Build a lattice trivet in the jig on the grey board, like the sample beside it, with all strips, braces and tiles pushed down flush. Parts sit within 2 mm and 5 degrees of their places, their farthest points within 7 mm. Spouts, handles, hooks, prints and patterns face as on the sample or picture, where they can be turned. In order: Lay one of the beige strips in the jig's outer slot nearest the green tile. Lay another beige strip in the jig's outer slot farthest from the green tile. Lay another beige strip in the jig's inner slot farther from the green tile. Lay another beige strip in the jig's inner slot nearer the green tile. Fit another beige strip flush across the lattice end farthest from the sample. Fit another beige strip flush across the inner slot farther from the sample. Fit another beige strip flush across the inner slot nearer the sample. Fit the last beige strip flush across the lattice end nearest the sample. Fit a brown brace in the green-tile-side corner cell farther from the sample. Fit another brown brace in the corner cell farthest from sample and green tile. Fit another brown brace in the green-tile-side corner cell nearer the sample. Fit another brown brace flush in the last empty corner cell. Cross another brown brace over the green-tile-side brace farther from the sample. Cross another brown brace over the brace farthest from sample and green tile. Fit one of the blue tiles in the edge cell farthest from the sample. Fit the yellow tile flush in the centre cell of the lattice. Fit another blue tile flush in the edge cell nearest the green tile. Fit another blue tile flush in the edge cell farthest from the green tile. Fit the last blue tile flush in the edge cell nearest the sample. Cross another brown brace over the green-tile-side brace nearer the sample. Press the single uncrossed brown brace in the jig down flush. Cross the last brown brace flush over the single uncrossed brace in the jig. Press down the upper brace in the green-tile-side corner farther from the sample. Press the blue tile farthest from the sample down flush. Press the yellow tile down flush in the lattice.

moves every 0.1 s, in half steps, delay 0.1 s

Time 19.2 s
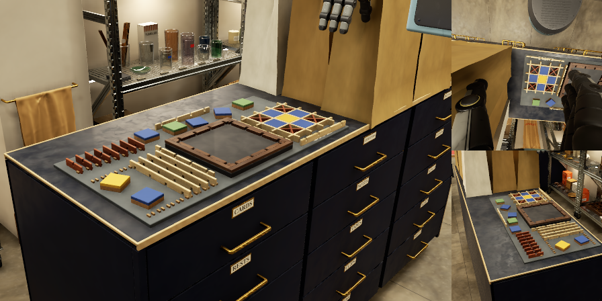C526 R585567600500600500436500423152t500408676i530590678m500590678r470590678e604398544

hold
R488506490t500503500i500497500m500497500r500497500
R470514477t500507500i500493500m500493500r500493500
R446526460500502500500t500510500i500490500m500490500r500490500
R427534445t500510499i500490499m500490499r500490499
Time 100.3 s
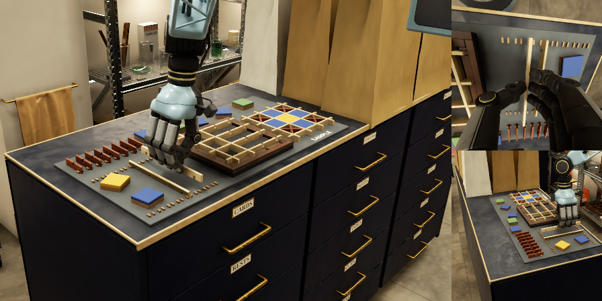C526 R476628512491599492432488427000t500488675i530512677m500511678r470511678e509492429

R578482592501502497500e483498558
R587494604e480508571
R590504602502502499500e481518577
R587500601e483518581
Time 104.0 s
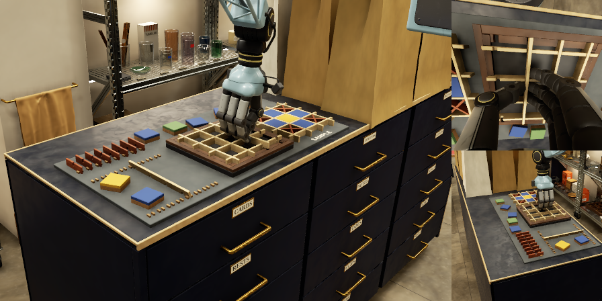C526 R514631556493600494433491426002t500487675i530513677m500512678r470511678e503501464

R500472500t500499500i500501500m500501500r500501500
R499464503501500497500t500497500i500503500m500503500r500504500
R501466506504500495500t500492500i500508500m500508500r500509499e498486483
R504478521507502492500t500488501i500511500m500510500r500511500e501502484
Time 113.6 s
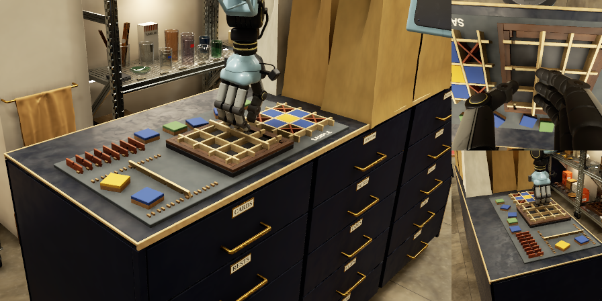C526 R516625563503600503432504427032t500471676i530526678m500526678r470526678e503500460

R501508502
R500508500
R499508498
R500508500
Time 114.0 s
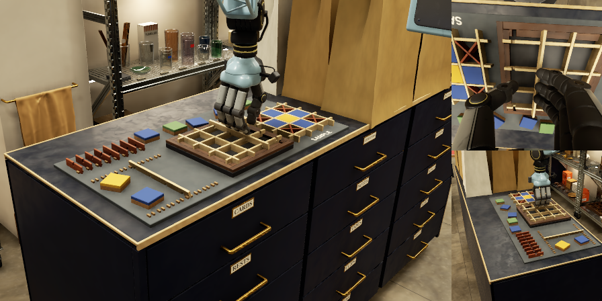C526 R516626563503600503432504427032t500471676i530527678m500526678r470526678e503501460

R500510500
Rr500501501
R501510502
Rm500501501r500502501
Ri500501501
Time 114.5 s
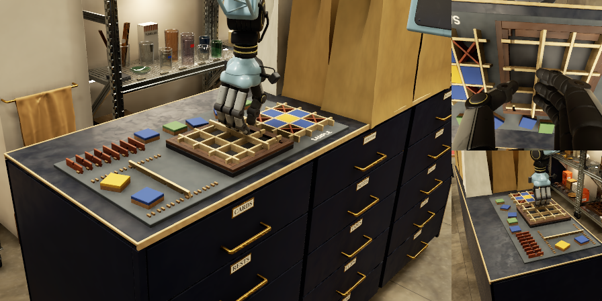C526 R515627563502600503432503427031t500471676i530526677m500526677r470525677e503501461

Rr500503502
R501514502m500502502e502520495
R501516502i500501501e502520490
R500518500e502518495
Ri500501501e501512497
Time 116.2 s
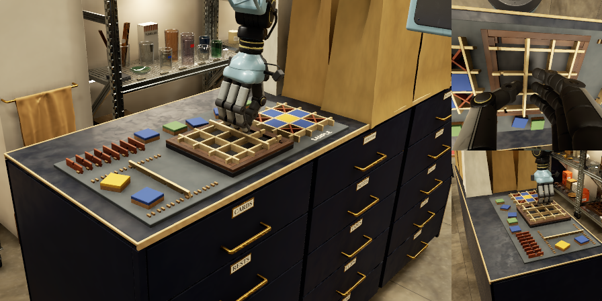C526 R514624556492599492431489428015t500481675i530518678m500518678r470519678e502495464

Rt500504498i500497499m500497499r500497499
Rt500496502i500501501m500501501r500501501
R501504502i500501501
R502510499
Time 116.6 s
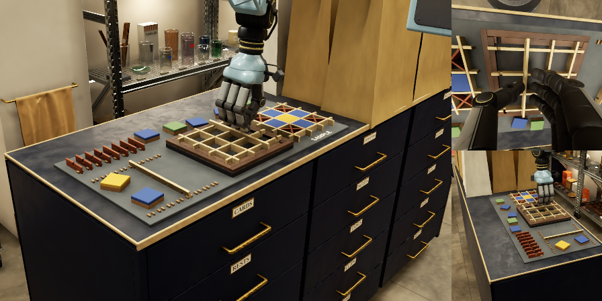C526 R514624556492599492432489428010t500483675i530516677m500516678r470517677e502495465

R502514499
R500512500
R500512500
R500512500
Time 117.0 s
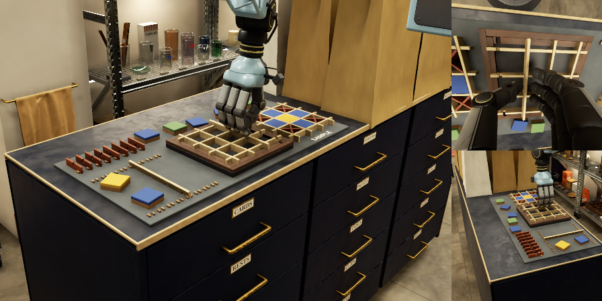C526 R514627556492599492432489428013t500481676i530517678m500517678r470517678e502496465

R500512500
R500512500
R500512500
R500512500
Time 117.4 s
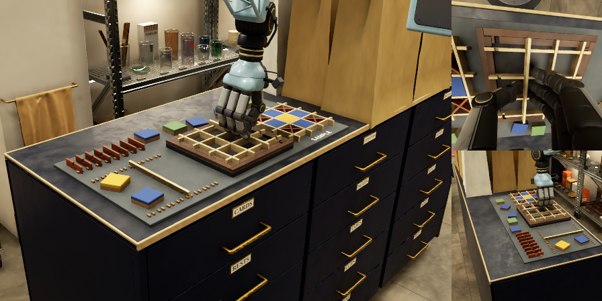C526 R514629556492599492432489428013t500481676i530517678m500517678r470517678e502498466

R500508500503500501500
hold
hold
hold
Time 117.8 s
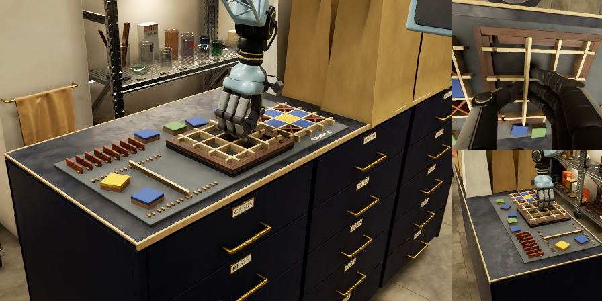C526 R514630556492599493432489428013t500481676i530517678m500517678r470517678e502499465

Rt500501500i500499500
Rt500504500i500496500m500496500r500496500
Rt500505500i500495500m500495500
Rt500505500i500495500m500495500r500495500
Rt500505500i500495500m500495500r500495500
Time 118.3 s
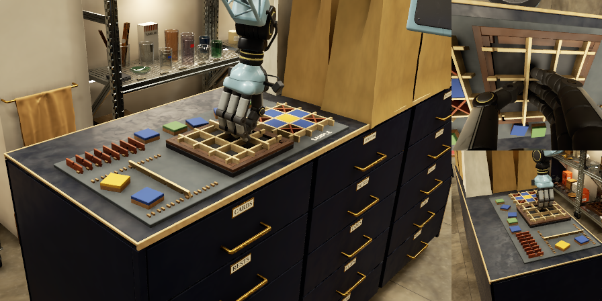C526 R514630556492599493432489428006t500484676i530514678m500514678r470514678e502499465

Rt500501500i500498500m500498500r500495500
Rt500502499r500500499
Rt500510496i500494498m500495498r500496498
Rt500518492i500490496m500491496r500492497
Rt500522489i500488495m500488495r500489496
hold
Ri500487495m500488495r500489496
R500500500
Rr500489495
hold
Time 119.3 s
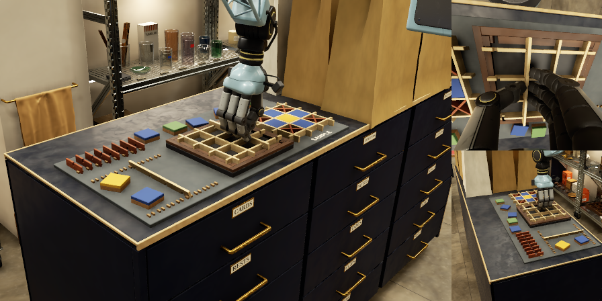C526 R514630556492599493432490428000t500488675i530511678m500511678r470511678e502499465

hold
R501498502496500502500
R501498502494500505500e500502522
R502498504492500506500
R501498502492498506500
R501496502492498506500
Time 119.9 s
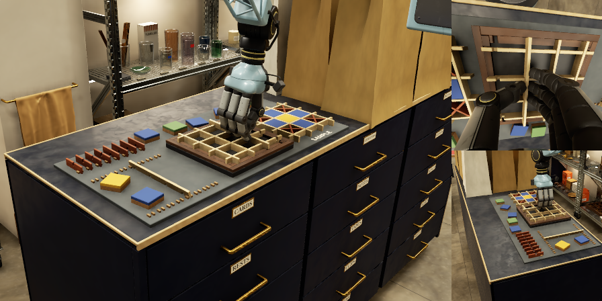C526 R514630556489599489432485428000t500488675i530511679m500511678r470511678e502498470

R501496502492498506500
R501498502494500505500
hold
hold
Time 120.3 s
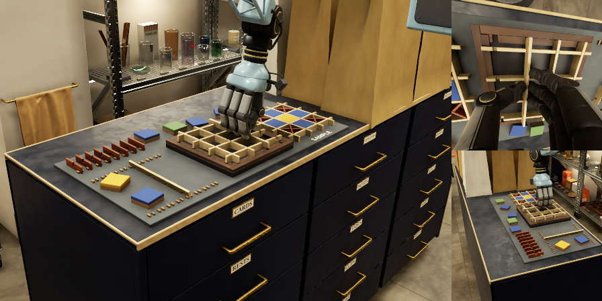C526 R514630557485598485433479429001t500488675i530512679m500511678r470511678e502497474

R500502500
R500504500501498502500
R499504498501496502500
R499504498500494500500
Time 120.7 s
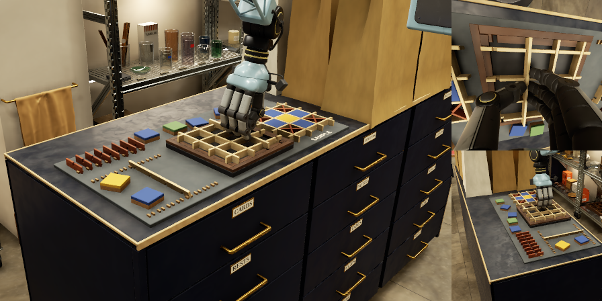C526 R514630557485598485433479428000t500488675i530512679m500511678r470511678e503497474

R499504498498492501500
R499504498496490502500t500520490i500486493r500490496
R498504496496490505500
R496504497496490505500
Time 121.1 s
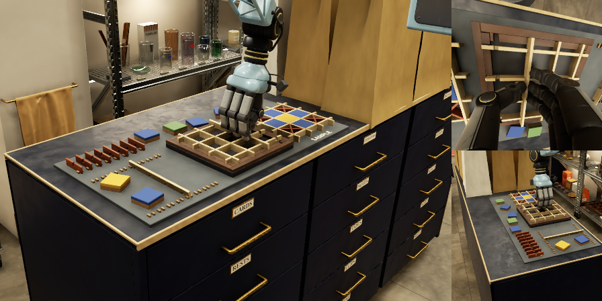C526 R514631556485598484437478426001t500488675i530513679m500511678r470510677e503498474

Ri500483493r500492497
hold
hold
R495502496502492499500e500512487
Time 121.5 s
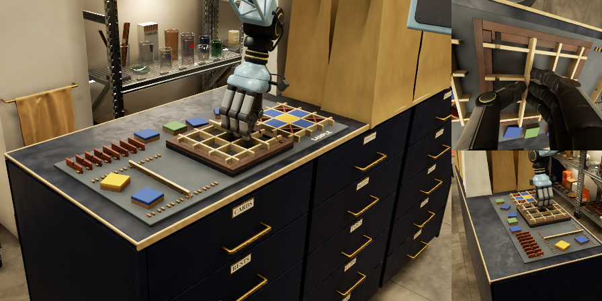C526 R514631556484597482440476424001t500488675i530514679m500511678r470509677e503498476

R495502494505486497500
R494504492507482496500
R492504493505482497500i500481492r500495498
R493504495504484498500
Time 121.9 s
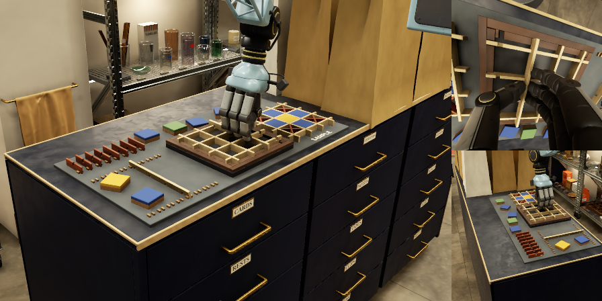C526 R514631556488598484445480419001t500487675i530515680m500511678r470507676e503500472

R493504495504486498500t500521490i500479491r500498499
hold
hold
Ri500478490r500501500
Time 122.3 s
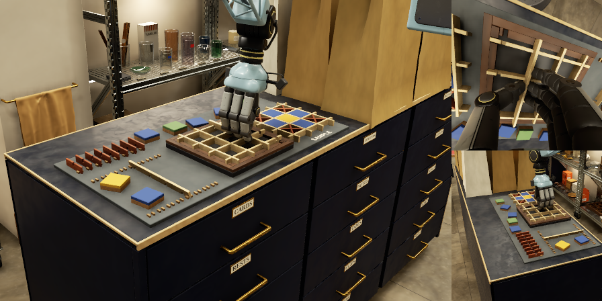C526 R514630556491599486449483415001t500486676i530516680m500511678r470506676e503500470

hold
R495504496498496501500
R496504497496504505500m500490495r500494497
R497504499494512505500
R496504502492516506500e500494527
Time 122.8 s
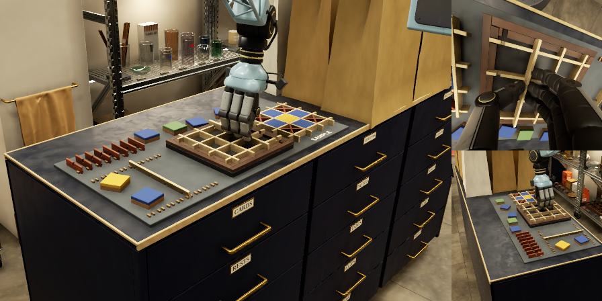C526 R514631556489598484446481418001t500486675i530516679m500511678r470506676e503499472

R494504505492516506500
R492504506494510505500
R489504505t500520491i500482492m500489496r500491497
R489504505
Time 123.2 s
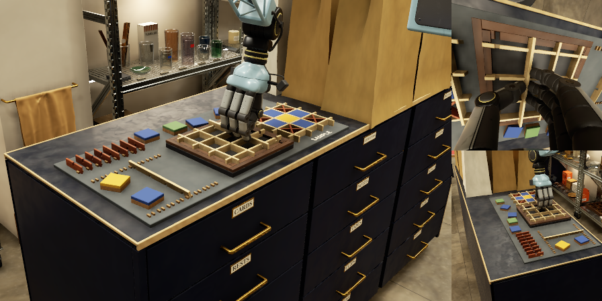C526 R514631557484597482439476425001t500487675i530513679m500511678r470509676e503498476

hold
hold
R492506502500496500500r500490495
R496506500
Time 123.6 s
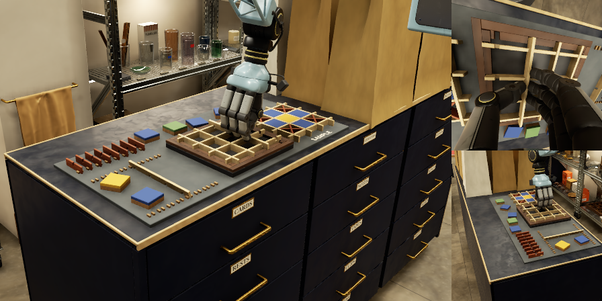C526 R514631557484597482439476424001t500487675i530513679m500511678r470509677e503498476

R499510498501494502500
R501512497502494504500
R501516497503496505500
R501518497
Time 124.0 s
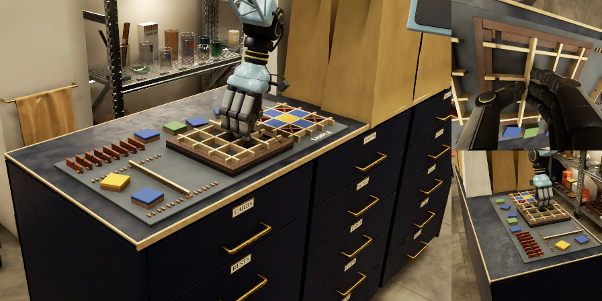C526 R514631556483597483442476422001t500487675i530514679m500511678r470508676e503498476

Rt500521490i500485494m500488495r500492497
hold
R499516498
hold
hold
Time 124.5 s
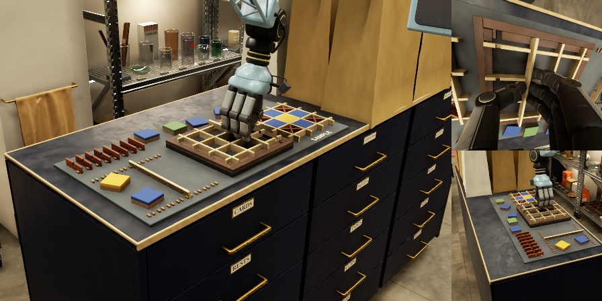C526 R514631557482597483442476422000t500489674i530515679m500512678r470509677e503499476

R500510496
R503508492497498499500
R504506489496498497500
R507504487495498496500e500510491
R510504484e500508491
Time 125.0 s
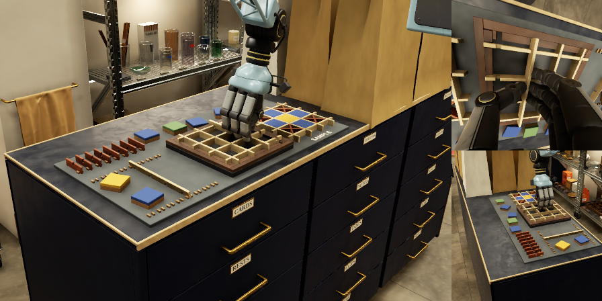C526 R515631556483597482442476422000t500488674i530515679m500512678r470509677e503499475

R513506482
hold
hold
hold
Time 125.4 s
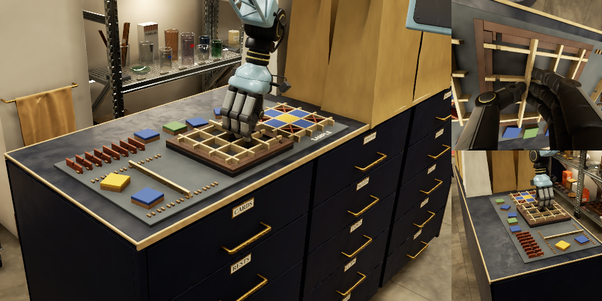C526 R515631556484597482442476422000t500488674i530515679m500512678r470509677e503499475

R508504489
R504504494
R499502498497496499500
R497502499497494499500
R496502500497492499500
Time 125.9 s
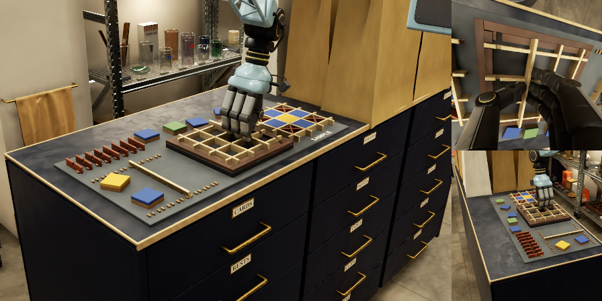C526 R515631556484597482442476422000t500488674i530515679m500512678r470509677e503499476

R496500500497490499500
hold
hold
hold
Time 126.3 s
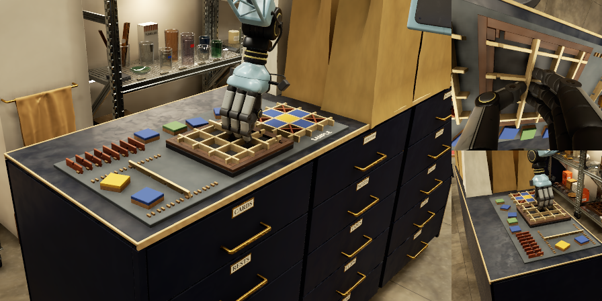C526 R514631556486597480445476420001t500488674i530516680m500512678r470508677e503499476

R497502499504490498500
R495502498505482497500i500482493r500494498e500516478
R495500498507476496500
R495502498505478497500i500479492
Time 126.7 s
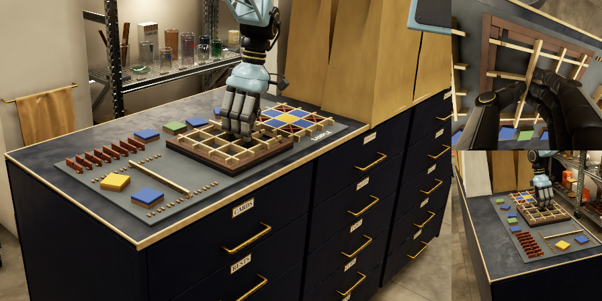C526 R514631556489598483452480415001t500488675i530519681m500512678r470506676e503501473

R496502500502484499500
Ri500476490r500498499
hold
hold
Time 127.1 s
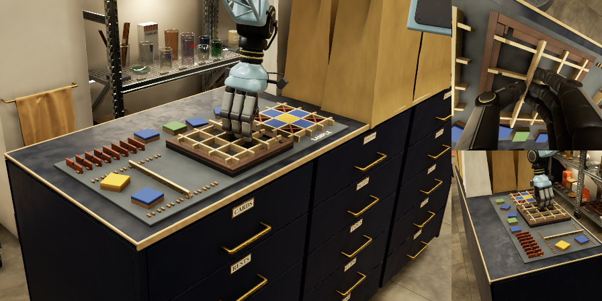C526 R514631557491598483455480413001t500488675i530520681m500512678r470505676e503501472

R497504499500490500500e503548471
R496504500500482500500e510596450
R496504500501478502500r500499500e518622439
R496504500501478502500i500473489r500501500e525620447
